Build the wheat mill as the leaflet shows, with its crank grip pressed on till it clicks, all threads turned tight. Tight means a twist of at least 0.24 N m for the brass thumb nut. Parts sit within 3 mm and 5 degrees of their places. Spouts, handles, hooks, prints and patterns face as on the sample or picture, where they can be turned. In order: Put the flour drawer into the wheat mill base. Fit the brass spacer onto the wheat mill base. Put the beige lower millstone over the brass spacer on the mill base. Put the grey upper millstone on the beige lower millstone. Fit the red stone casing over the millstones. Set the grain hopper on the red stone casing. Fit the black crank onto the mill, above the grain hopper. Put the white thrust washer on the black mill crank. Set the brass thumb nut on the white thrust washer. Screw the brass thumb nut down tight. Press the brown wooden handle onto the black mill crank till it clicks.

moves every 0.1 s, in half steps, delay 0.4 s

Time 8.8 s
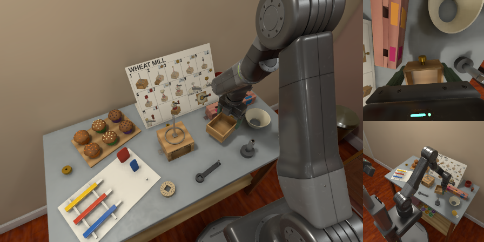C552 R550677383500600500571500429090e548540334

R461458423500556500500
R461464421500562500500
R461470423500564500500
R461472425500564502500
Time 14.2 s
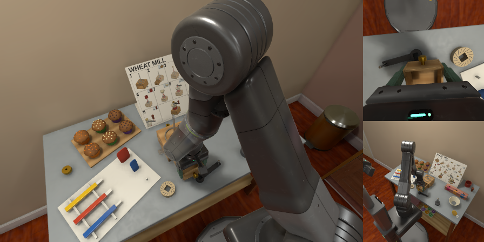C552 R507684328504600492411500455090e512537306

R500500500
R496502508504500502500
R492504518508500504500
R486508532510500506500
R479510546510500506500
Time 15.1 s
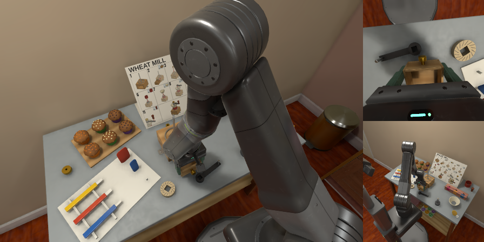C552 R504686335501600499411500455090e511540309

R496498514
hold
hold
hold
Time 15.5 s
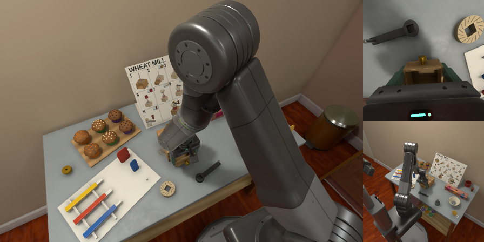C552 R499687343500600500411500455090e511542312

hold
R508500486
R514502474500500502460
R520502464500500502460
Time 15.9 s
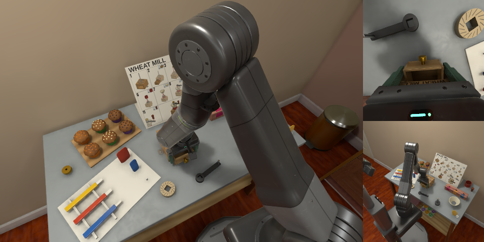C552 R499687345500600500411500455102e511542313

R521504462500500500460
R520504464500500500460
R518504468500500500490
R512504480500500498490
R506504494498500498490
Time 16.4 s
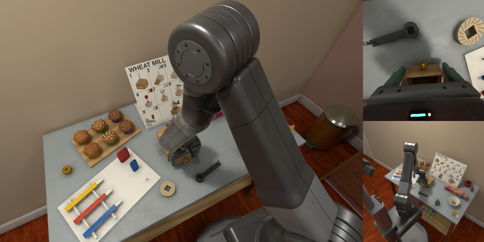C552 R502687339500600500411500455090e511541310

R502504498
hold
hold
R502504500
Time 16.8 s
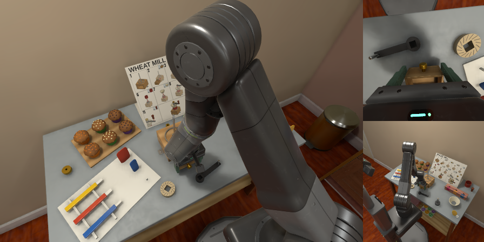C552 R504688334499600501411500455090e510540308

R496504510
R492504520
R488504526
R486504528
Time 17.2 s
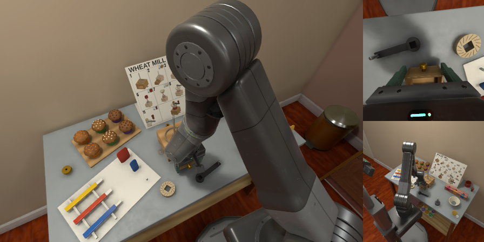C552 R504688334499600501411500455090e510540308

R490504524
R492506516
R496506508
hold
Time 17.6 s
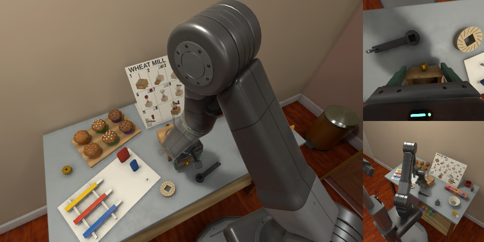C552 R502687339499600500411500455090e511541311

hold
hold
R500500500500500500500
hold
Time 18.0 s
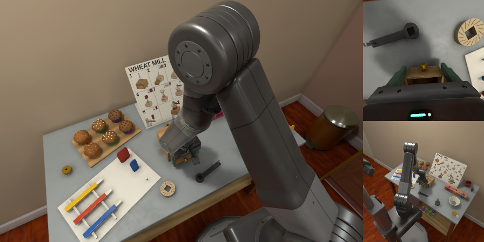C552 R501687341499600500411500455090e511542311

hold
hold
R502498498
hold
hold
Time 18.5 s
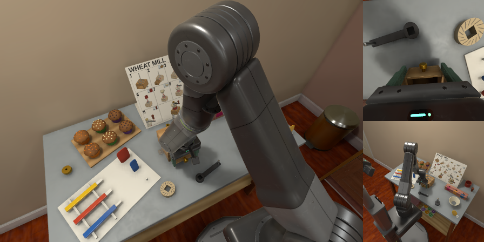C552 R501687341500600500411500455090e511541311

hold
R502498500500500500510
R502498500500500500509
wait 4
R504500496
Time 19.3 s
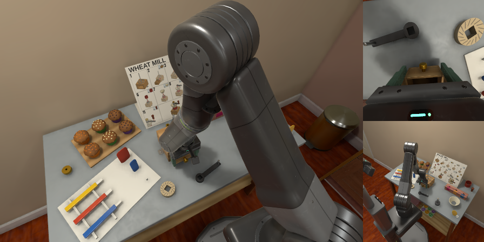C552 R501687341500600500411500455099e511541311

R510504486
R514506474500500500460
R516504468500500500460
R516500472500500500466
R512500484
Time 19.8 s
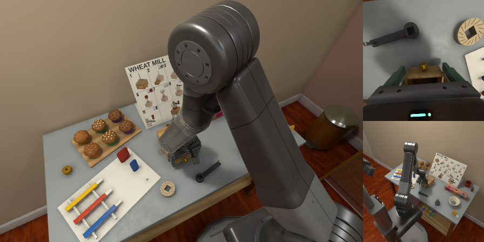C552 R501688340500600500411500455099e510541311

hold
R502500498
R502498498500500500460
R502498498500500500460
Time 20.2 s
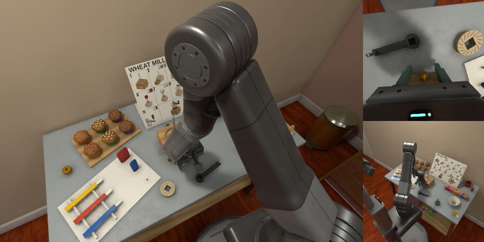C552 R504689335500600500411500455059e510541309

R502498498500500500478
hold
R500498502
R496500510
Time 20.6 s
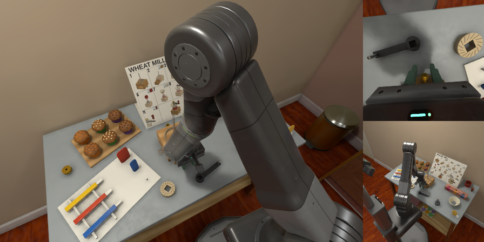C552 R504689334500600500411500455011e510541309

R492500518
R488498524
R488498526
R492498520
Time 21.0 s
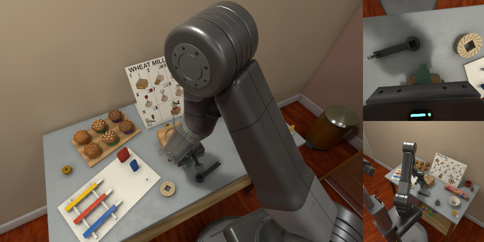C552 R504688335500600500411500455000e510541310

R496500512
hold
hold
R502496498
